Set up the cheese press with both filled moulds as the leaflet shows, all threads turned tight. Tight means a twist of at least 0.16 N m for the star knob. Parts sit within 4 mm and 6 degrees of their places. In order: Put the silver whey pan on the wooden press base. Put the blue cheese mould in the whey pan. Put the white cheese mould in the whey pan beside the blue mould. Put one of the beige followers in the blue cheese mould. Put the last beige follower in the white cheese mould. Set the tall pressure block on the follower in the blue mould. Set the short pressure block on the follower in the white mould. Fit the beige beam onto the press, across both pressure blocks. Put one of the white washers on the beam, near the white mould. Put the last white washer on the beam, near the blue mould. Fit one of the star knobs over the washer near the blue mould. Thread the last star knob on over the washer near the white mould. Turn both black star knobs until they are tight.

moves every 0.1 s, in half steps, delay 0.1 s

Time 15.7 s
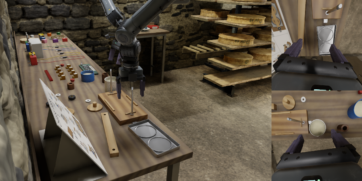C525 R470618612473595482445500584094e447516683 L499619488500600500597500526094e538500447

hold
hold
hold
hold
R494496490500498500491 L506512492500496500493
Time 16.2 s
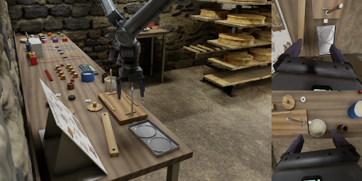C525 R470618612473595482445500584094e447517683 L498619488500600500597500526094e539501447

R486488478500498500467 L512528484500492500476
R475478460500496500500 L519546470500488500500
R467472449500494500460 L523560462500484500460
R463470443500494500460 L529570453500482500473
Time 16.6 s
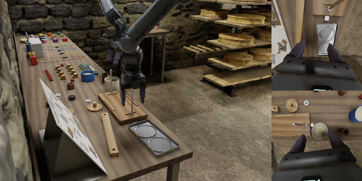C525 R465614604474595481442500582063e444516676 L503629482501600500594499535063e540503448

R465470445500494500465 L531576451500480502470
R473476456500496500500 L531574453500480502500
R483484472500498500500 L527566457500482500490
R492492488 L519548468500486500500
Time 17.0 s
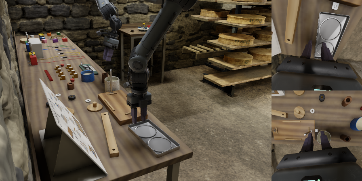C525 R459609595474595480440500580028e441513669 L509643473500600500589500546027e539508448

R498498496 L512530480500492500500
L508516490498496500500
hold
hold
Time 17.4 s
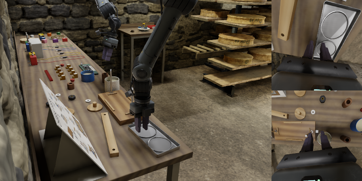C525 R459608594474595480440500580028e441513668 L511649469500600500586500552026e538511450

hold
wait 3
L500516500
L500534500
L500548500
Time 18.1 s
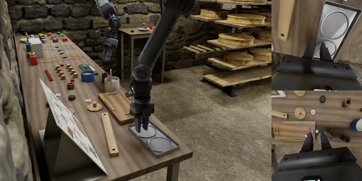C525 R459608594474595480440500580028e441513668 L511652469500600500586500551026e536514451

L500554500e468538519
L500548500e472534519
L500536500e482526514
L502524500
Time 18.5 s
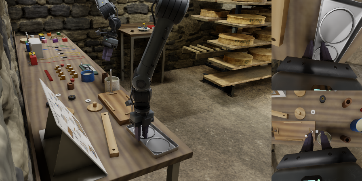C525 R459608593474595480440500580028e441513668 L511661469500600500586500551026e531520454

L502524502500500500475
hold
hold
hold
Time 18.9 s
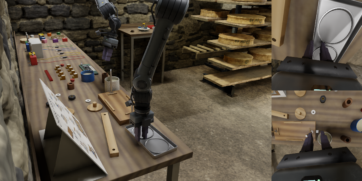C525 R459609593474595480440500580028e441513668 L511661469499600499586501551025e532520454

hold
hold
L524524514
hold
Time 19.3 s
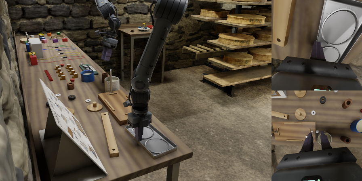C525 R458608593474594480440500580028e441513668 L508661467497600499586503552000e531520454

hold
hold
L524508514
L522490514504500494511
R502500502 L504462502
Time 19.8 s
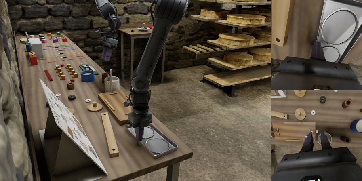C525 R458608593474595480440500580028e441513668 L510661468498600499586502551000e532520453

L486438490500500500526
L484446488
L486468492
L488484496
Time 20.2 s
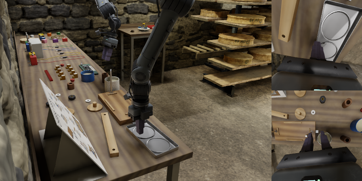C525 R459608594474595480440500580028e441513668 L508650467499600500586501551013e537512450

hold
hold
hold
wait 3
L504516502
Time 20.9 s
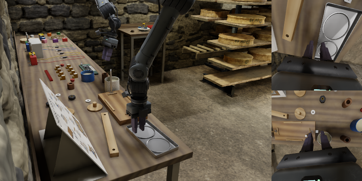C525 R459608594474595480440500580028e441513668 L507649467500600500586501551026e537511450

L508534502
L508550504
L506556504
L504550504
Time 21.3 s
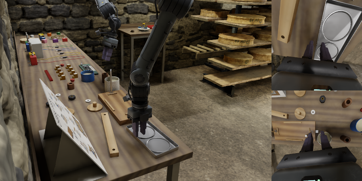C525 R459608594474595480440500580028e441513668 L509657468500600500586500552026e532518453

L500536500
L498518500
L500506500
hold
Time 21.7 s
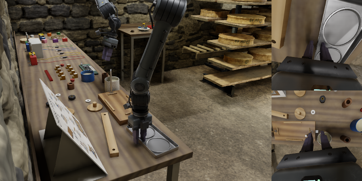C525 R459608594474595480440500580028e441513668 L509664468500600500586500551026e530522455

L500500498500500498474
hold
hold
hold
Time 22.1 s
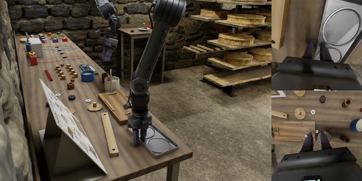C525 R459608594474595480440500580028e441513668 L509664468500600500586500551021e530522455

hold
hold
hold
hold
L500484500
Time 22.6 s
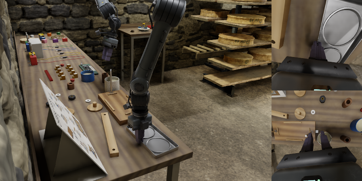C525 R459608594474595480440500580028e441513668 L509664468500600500586500552003e530522455

L500462500
L502434498
L500410500
L500400500
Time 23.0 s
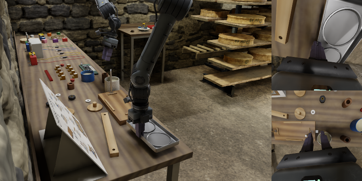C525 R459608594474595480440500580028e441513668 L509653468500600499586500551003e534516452

L500396500
L498396502
L496396506
L488400518
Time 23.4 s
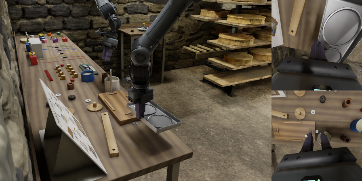C525 R459608594474595480440500580028e441513668 L509627468500600500586500551003e551499447

L483408534
L473422555502502500500
L463436569
L457454581e438506499
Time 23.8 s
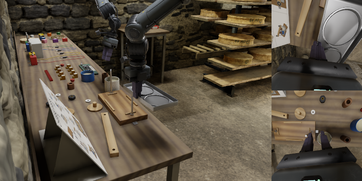C525 R459608594474595480440500580028e441513668 L504611477499600500586501551003e555495446

L454468589500502498500
L454472591500504498500
L456474591502504498500
L454476591502504498500
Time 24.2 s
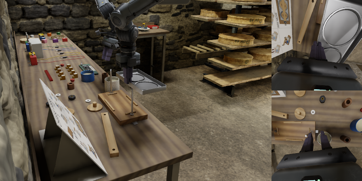C525 R459608594474595480440500580028e441513668 L493603499500600500587501549003e532499448

L454478591
L454484593502504500500e385512546
L454492593
L452502591502504498500
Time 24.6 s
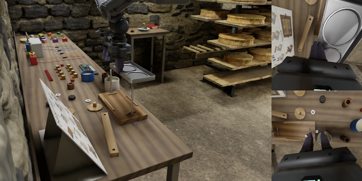C525 R459608594474595480440500580028e441513668 L482600520499600500588501547003e507502457

L456514591
L460532585502502498500
L463548573
L473566553502502500500
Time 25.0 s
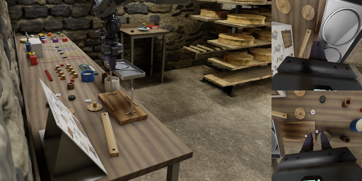C525 R459608594474595480440500580028e441513668 L474605537500600500589500545003e492508469

L483578534
L492584518500502498500e491544534
L496584506e498540526
L500584500e506542520
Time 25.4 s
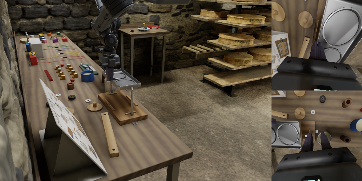C525 R459608594474595480440500580028e441513668 L470623544500600500590500544003e486518480

L502584498e508542520
L502582498e508542522
L500576498e508538524
L502560498e506530522
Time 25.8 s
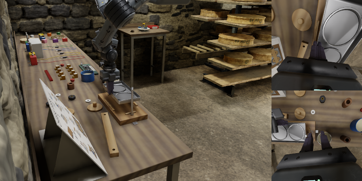C525 R459608594474595480440500580028e441513668 L470643544500600500590500544003e488528485

L500540500e504520516
L500518500e502510508
Le500502500
hold
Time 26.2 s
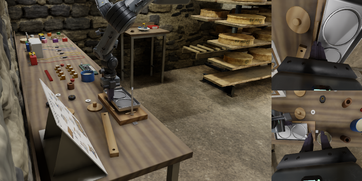C525 R459608594474595480440500580028e441513668 L470651544500600500590500544003e489533489

hold
L500498500
hold
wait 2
L500504500502500494500
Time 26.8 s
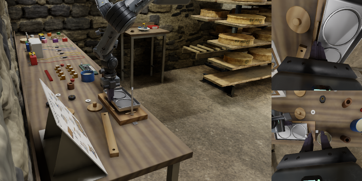C525 R459608594474595480440500580028e441513668 L470651544500600500590500544003e489533489

L500512502504498492500
L500516502
L502518500
L500516500
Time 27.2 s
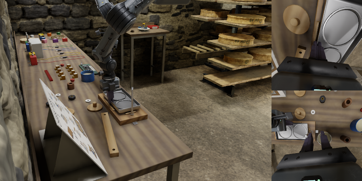C525 R459608594474595480440500580028e441513668 L470654544503600501589497545003e489535490

L500514500
hold
hold
L500504500500500500513
hold
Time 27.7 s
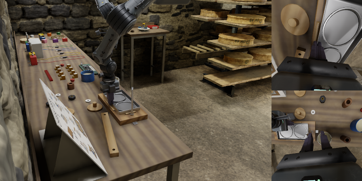C525 R459608594474595480440500580028e441513668 L470656544503600501589497545003e489536491

hold
hold
hold
L496504496
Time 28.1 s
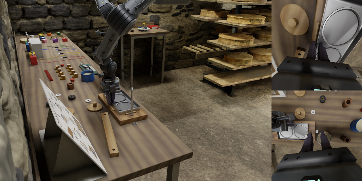C525 R459609594474595480440500580028e441513668 L471656544503600501589497545016e489536491

hold
hold
R490506510500504500500 L496488496
R478514524500508500500e506496524 L494472496500498500503
